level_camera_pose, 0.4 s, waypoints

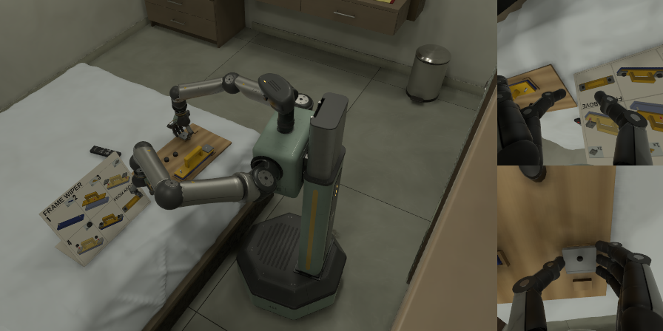R -399 1606 1801, -2 100 1, -80 -2 59, 46, tips 0 -32 145, 23 31 146, 0 31 146, -23 31 146. L -493 1451 1279, -13 96 24, -87 0 -50, 44, tips 0 32 145, 23 -102 129, 0 -30 146, -23 -99 132. Base. Camera 1648, -2 72 70, 100 3 0
R400902700498600501420498559046t500500500i500500500m500500500r500500500 L377863570487596524413500450044t500500500i500500500m500500500r500500500 B500500500

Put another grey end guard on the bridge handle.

R401887699498600501420498559031t500512497i500492499m500492499r500492499 L377863569487596524413500450044m500499500r500496497
